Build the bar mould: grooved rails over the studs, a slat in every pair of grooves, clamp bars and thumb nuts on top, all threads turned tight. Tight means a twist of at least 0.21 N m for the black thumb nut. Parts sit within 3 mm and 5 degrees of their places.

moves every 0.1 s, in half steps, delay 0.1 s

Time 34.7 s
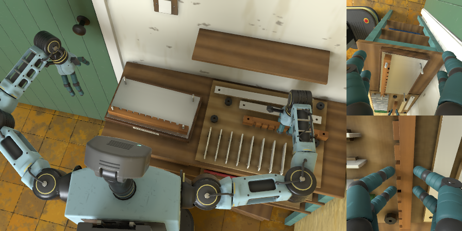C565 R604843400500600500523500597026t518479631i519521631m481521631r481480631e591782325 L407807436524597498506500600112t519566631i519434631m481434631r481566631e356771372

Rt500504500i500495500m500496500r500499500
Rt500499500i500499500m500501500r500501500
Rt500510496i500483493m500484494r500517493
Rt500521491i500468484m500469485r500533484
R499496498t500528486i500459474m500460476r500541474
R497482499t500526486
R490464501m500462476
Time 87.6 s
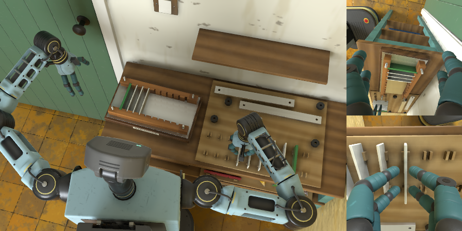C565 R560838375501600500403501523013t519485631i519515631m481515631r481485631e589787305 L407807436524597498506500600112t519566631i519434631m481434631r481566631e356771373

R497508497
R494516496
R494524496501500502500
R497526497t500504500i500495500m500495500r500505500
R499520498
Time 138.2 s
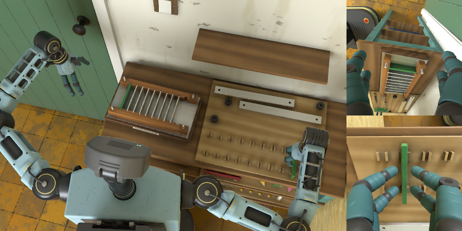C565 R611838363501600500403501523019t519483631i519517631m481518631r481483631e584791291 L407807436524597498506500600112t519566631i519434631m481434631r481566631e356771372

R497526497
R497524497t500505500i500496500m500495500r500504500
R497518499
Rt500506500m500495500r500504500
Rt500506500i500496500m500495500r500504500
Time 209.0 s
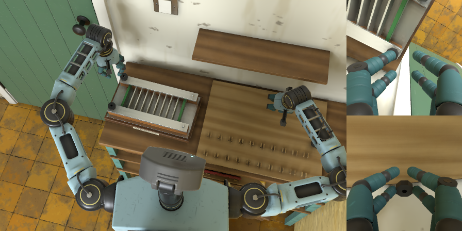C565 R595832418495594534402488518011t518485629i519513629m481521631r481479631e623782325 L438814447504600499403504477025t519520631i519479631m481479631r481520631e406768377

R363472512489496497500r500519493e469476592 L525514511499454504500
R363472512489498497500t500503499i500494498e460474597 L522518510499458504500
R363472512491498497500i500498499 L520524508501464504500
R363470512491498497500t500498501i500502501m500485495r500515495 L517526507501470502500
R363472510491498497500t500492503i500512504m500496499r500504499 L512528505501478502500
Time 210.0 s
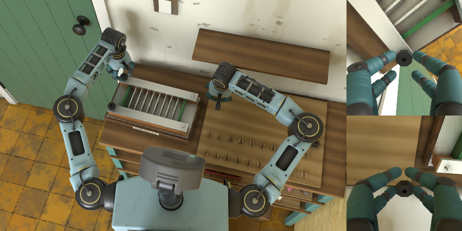C565 R536821423500598518401497517000t518490628i519507626m481520631r481480631e599771364 L445825451500600500421500439025t519520631i519479631m481479631r481520631e414771381

R385504508493498498500t500501499i500498499e398496556 L501502496
R408520507495498497500t500499500i500502501m500485495r500515495
R442534504t500492503i500512505m500496499r500504499
R469538502t500494502i500510503m500494498r500506498
R491528499t500500499i500500499m500486495r500514495
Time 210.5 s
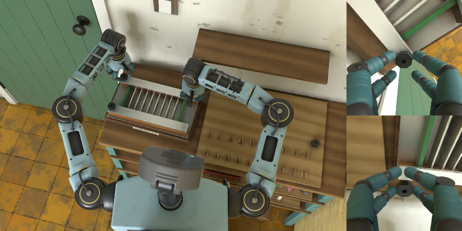C565 R515824425503599513401501516011t518486629i519512629m481521631r481479631e578770376 L445825451500600500421500439025t519520631i519479631m481479631r481520631e413772381

R499514498t500507497i500490496m500481493r500519493
Ri500490496m500481493
hold
Rt500501500i500498499
Rt500498501i500502501m500485495r500515495
Rt500492503i500511504m500496499r500504499
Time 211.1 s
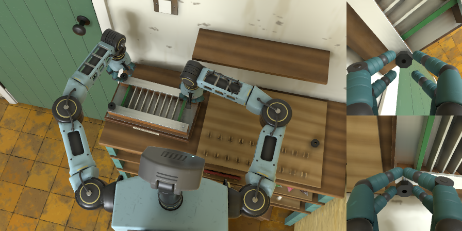C565 R514826425502599514401500516000t518491627i519505626m481520630r481480631e578771376 L445825451500600500421500439025t519520631i519479631m481479631r481520631e413772381

Rt500494502i500509503m500494498r500506498 L501498497
R503500497t500501500i500499500m500486495r500514495 L503498497
Rt500507497i500491496m500481493r500519493
Ri500490496m500481493r500519493
Ri500494497
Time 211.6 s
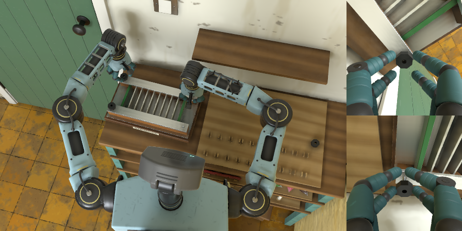C565 R515827425502599514401500516000t518490627i519507626m481520630r481480631e578772376 L445825451500600500421500439025t519520631i519479631m481479631r481520631e413772381

Rt500501500i500498499
Rt500498501i500502501m500485495r500515495
Rt500492503i500512504m500496499r500504499
Rt500494502i500509503m500493498r500507498
Rt500501500i500499500m500485495r500515495
Rt500507497i500490496m500481493r500519493
hold
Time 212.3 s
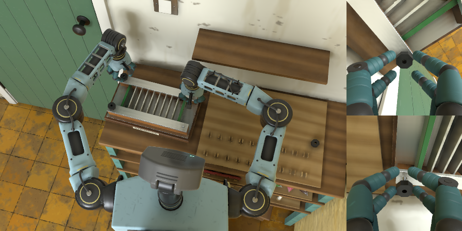C565 R515827425502599514401500516010t518486629i519512628m481521631r481480631e578772376 L445825451500600500421500439025t519520631i519479631m481479631r481520631e413772381

hold
Rt500501500i500498499
Rt500497502i500504502m500487496r500513496
Rt500491503i500513504m500497499r500503499
Rt500495502i500508503m500492498r500508498
Rt500502499i500497499m500484495r500516495
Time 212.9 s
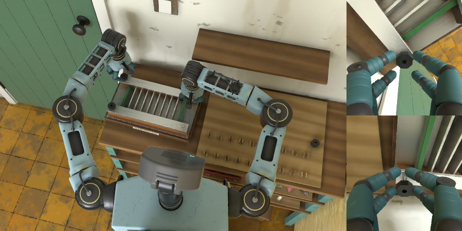C565 R515827425502599514401500516009t518486629i519511628m481521631r481479631e578772376 L445825451500600500421500439025t519520631i519479631m481479631r481520631e413772381

Rt500508497i500490496m500481493r500519493
Rm500481493
Rt500503499
R501500497i500498499
R501504497t500498501i500502501m500485495r500515495
R501506497t500496501i500505502m500489496r500512496
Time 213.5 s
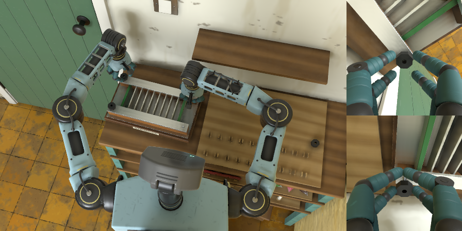C565 R515827425502599514401500516000t518491627i519505625m481520631r481480631e578772376 L445825451500600500421500439025t519520631i519479631m481479631r481520631e413772381

R502508499t500501499i500498499m500481493r500519492
R502510499r500519493
R501510497m500481493
R499510498
R499510498t500501500
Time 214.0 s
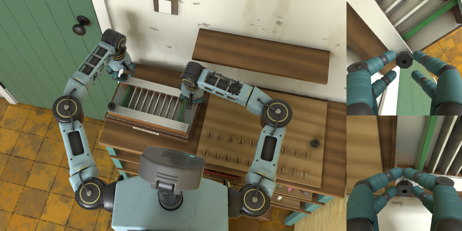C565 R515829425502599514401500516000t518491627i519505625m481520631r481480631e578773376 L445825451500600500421500439025t519520631i519479631m481479631r481520631e413772381

R501508497
R501504497
hold
hold
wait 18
Rt501500500i500499500m500483494r500517494 L501504497500494500500t500498500i500502500m500502500r500498500
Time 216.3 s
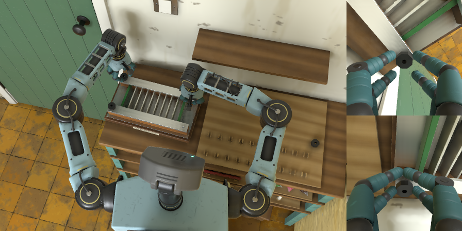C565 R515830425502599514401500516000t518491627i519505625m481520631r481480631e578773377 L445825451500600500421500439025t519520631i519479631m481479631r481520631e413772381

R501500497500498500500t500495502i500506503m500490497r500510497 L501510497500490500500t500495498i500507498m500507498r500493498
Rt500487504i500515505m500500499r500500499 L501516497500486500500t500498499i500503499m500503499r500498499
R502500499t500486503i500518505m500504500r500496500 L499518498500486500500t500501500i500499500m500499500r500501500
R502500508500498500500t500490502i500514503r500495500 L499518498500484500500r500503501
R503500516501496497500m500503501 L499516498500484500500t500497501i500502501m500502501r500498501
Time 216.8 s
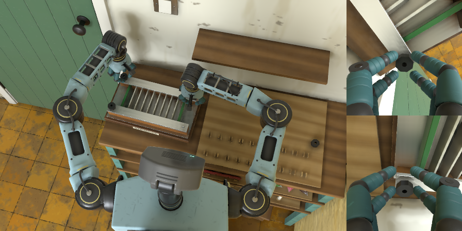C565 R515830425502599514401500515025t519479631i519519630m481523630r481478631e579773377 L445828451500600500426500433020t519518630i519482630m481482630r481518630e413773381

R503500522 L501512497500484500500
R503500522503490497500t500504500i500496500m500496500r500504500 L501506497500486500500t500496500
R503500516502452493500i500496500m500495500 Lt500495500i500504500m500504500r500496500
R502500508500408485500t500504500m500495500e492498502 Li500505500m500505500r500496500
R503500501496374480500i500497499m500497499e494498502 Lt500501500r500496500
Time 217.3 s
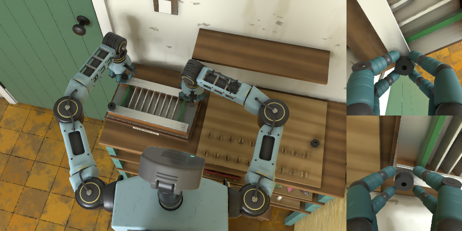C565 R515830430503599515400503499025t519480631i519520631m481521631r481478631e577774377 L445830451500600500433500426012t519514631i519486631m481486631r481514631e413774381

R501498497495362478500t500506498i500491497m500491497r500508498 L501498497t500497499i500503499m500503499r500497499
R501498497495360478500t499500500i500500501m500499500r500501500 Lt500493497i500507497m500508497r500493497
R501498497496360480500t500499500i500502501m500501501e498498501 Lt500490496i500510495m500511495r500490495
R501500497495360478500r500498501 Li500510495m500511494r500490495
R501498497497362478500 Lt500491497i500511496m500512495r500490496
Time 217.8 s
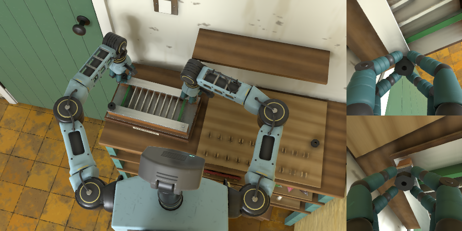C565 R516830430503599515450514414021t518481631i519518631m481518631r481481630e576774377 L445830451500600500433500426005t519511630i519490630m481489630r481510629e413774381

R499498498497362478500 Li500510496
R499498498496360480500t500504500i500496500m500495500r500504500e496500501
R501500497495360478500
R501498497496376482500t500504500i500496500m500495500r500504500 L501496496501508502500
R501498497500456494500t500504500i500496500m500499500r500504500 L501496496501550502500t499496498i500507497m500508496r500492497
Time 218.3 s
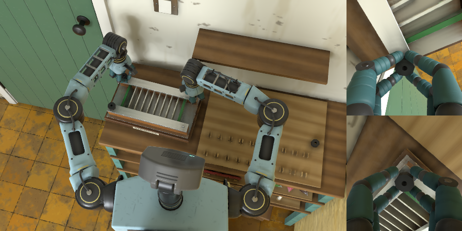C565 R515830430504599515551511415016t519484631i519516631m481515631r481484631e576773377 L445830451500600500433500426001t519508630i519491630m481490630r481510629e413774381

R501498497502548508500t500504500i500496500m500501500r500504500e498500501 L501496496500598500500m500508497r500493497
R501500497504616518500t500502500i500498500m500499500r500502500 L501496497500634500500t499497498i500506497m500507497r500494497
R501500497505642522500t500502499i500496498m500493498r500504498 L499496498500646500500t499496498i500507497m500508496r500492497
R501500497505648522500t500506497i500490495m500485494r500510495e494500502 L499496498500648500500t499495498i500509496m500510496r500491496
R501500497505650522500t500512495i500482492m500478491r500518492 L499498498500650500500t499493497i500512494m500513494r500488494
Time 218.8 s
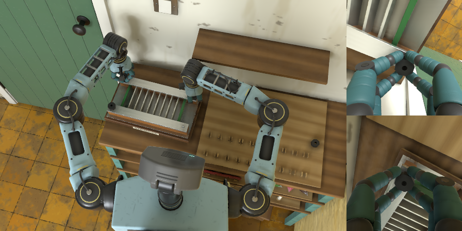C565 R516831430503599515495515401005t519489630i519510629m481511630r481489630e576774377 L445830451500600500400500507001t519509630i519491630m481490630r481509630e413775381

R501498497505650522500 L499498498500650500500t499492497m500514494r500488494e507496502
R501498497505648523500 L501498497500650500500m500513494
R502498499505648523500e498498501 L501496497500650500500r500489495
R502498499507648523500 L501496497500650500500
R502498499507650523500i500488494m500485492r500514493 L501496497500650500500t499495498i500510496m500511495r500490496
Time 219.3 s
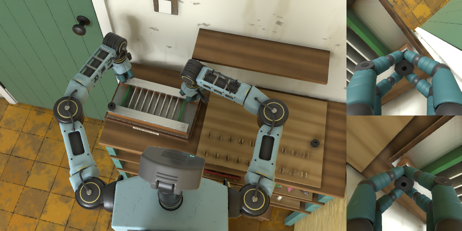C565 R515831430504599514413510452000t519493629i519507629m481508630r481491630e576774377 L445831451500600500453500588000t519507629i519491629m481491630r481509629e413774381

R502498499507650523500t499506498i500488495m500486493r500513494e498500501 L501498497500650500500m500510495r500491496
R502498499505648523500i500489495r500512494 L501498497500650500500i500509496
R502498499507648523500i500490496m500487494 L501498497500652500500t499496498m500509496r500492497
R502498499507648523500t500505498r500511495e500502500 L501498497500652500500i500508496
R502498499507648523500i500490496m500488494 L501498497500650500500r500493497
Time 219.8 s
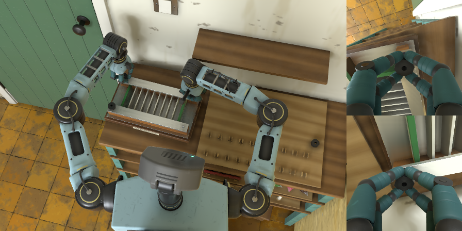C565 R515831430504599514418495558000t519493629i519508629m481508631r481491630e576774377 L445831451499600499559501581001t519508630i519491630m481490630r481509629e413775381

R502500499507648523500t499504499i500491497r500510496 L501498497499650498500
R501500497507648523500m500489495e500498500 L501498497499650498500
R501500497507650523500m500490495r500509496 L501498497499650498500i500509496r500491496
R501500497507650523500t499504499i500492497m500491496r500508497 L501498497502650499500
R502500499507648523500t500503499i500493497m500492496r500506498 L501498497502650499500
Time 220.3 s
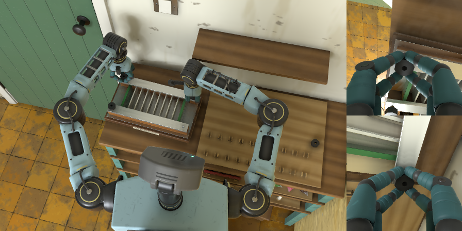C565 R515831430504599515528485595000t519492629i519508630m481508631r481492629e576774377 L445831451500600500596500471001t519508630i519491629m481490630r481509630e413777381

R502500499505648523500t500502500i500494498m500494497r500505499e498500501 L501498497500650500500
R502500499505648523500i500496498m500495498r500503499 L501498497500650500500t500495498m500510496
R502500499507648523500t499501499m500496498 L501498497500650500500
R502500499507648521500t499499500i500500499m500499499r500499500 L501498497500650500500t499499499i500505498m500506497r500495498
R502502499506632519500t499493500i500506499m500506500r500494501e498500501 L501498497498634501500t499506501i500496500m500497500r500504500
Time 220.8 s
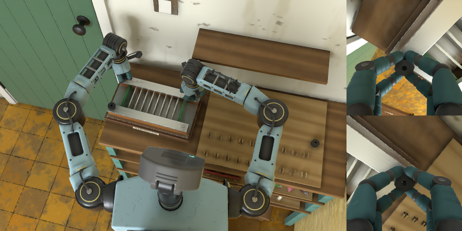C565 R515831430503599514596493527002t519491630i519509631m481509630r481492629e576774377 L445831451500600500526500403001t519508630i519491629m481490630r481509630e413777381

R502502499502550508500t500490501i500510500m500510501r500490502 L501498497498552501500t499510501i500490501m500491501r500509501
R502502499500456494500t500491500i500510500m500511501r500489502 L501498497500456500500t499510501i500490501m500491501r500510501
R502500499499386484500t500494500i500509500m500510501r500489502 L501498497500384500500t500509501i500490502m500491501r500510502
R499498498497358478500t500498500i500503500m500504500r500494501e496498501 L501498497500356500500t500504501i500496501m500495501r500504501
R501498497495352478500m500501500r500499500 L501498496500350500500t500501500m500499500
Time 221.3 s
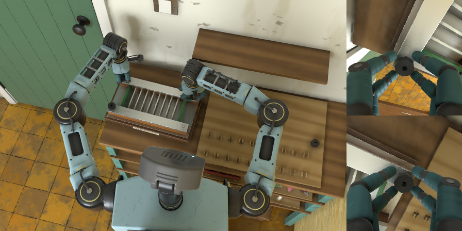C565 R516831430503599515596493527024t519480631i519520631m481520631r481480631e576774377 L445831451500600500526500403023t519520631i519480631m481481631r481520631e413778381

R501498496495352477500m500499500r500501500 L501498496501350502500t500499500i500501500r500499500e504494499
R501498497495352478500 L499498496501350502500
R501498497495352478500e498498501 L499498498503350501500
R501500497495352478500 L501498497502350499500
R499500498495352477500 L501498497502350499500
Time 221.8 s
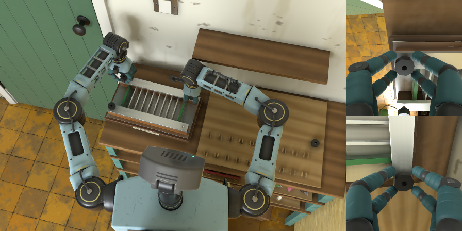C565 R516831430503599515505485599023t519480631i519520631m481520631r481480631e577774377 L445831451500600500600500493023t519520631i519481631m481480631r481519631e413776381

R499498498495352477500e494502502 L501498497500350500500
R499498498495352477500 L501498497500350500500
R501498497495352478500e496496501 L501500497500350500500
R501498497495352478500 L501498497501350502500
R501498497495352478500 L499498496500350500500e504492501
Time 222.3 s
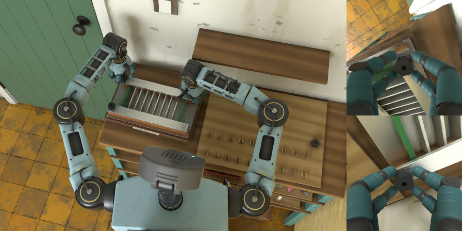C565 R515831430503599515418494557023t519480631i519520631m481520631r481480631e576774377 L445831451500600500559500581023t519520631i519481631m481480631r481519631e413776381

R501498497495352477500 L501498496500350500500
R501498497495352477500 L499498498500350500500
R499498498495350477500e492498502 L501498497500350500500
R499500498495350477500 L501498497500350500500
R501500497495352478500 L501498497500350500500
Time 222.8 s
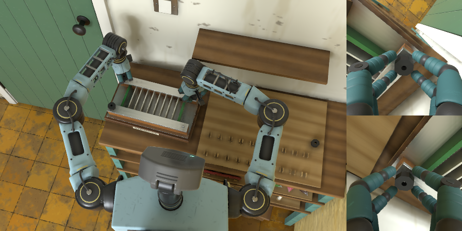C565 R515831430503599515413510451023t519480631i519520631m481520631r481480631e576774377 L445831451500600500452500588023t519520631i519481631m481480631r481519631e413775381

R501498497495352478500e498500501 L501498497500350500500
R501498497495352478500 L501498497500350500500
R502498499497352478500 L501498497500350500500
R501498497497352478500t500504500i500495500m500496500r500505500e500500500 L501498496500350500500t500495500i500505500m500505500r500495500
R501498497497352478500i500491500 L499498496500350500500
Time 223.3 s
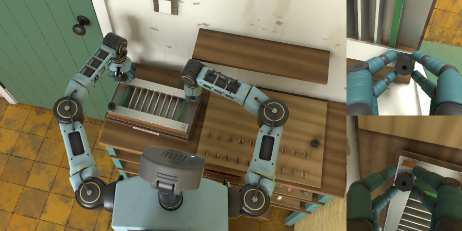C565 R516831430503599515518514403022t519481631i519519631m481519631r481481631e577774377 L445831451500600500401500484021t519518631i519482631m481481631r481518631e413774381

R501498497495360478500t500504500i500496500m500496500r500505500 L501498497500358500500t500495500i500505500r500495500
R499498498497402484500t500504500i500496500m500496500r500505500 L499498498500400500500t500495500i500505500m500505500r500495500
R499500498499448492500t500504500i500497500m500496500r500505500 L501498497500448500500t500496500i500504500m500505500r500496500
Ri500499500m500501500r500502500 Lt500497499i500504499m500504499r500496499
Rt500503499i500494498m500494498r500506498 Lt500493497i500512495m500510496r500488495
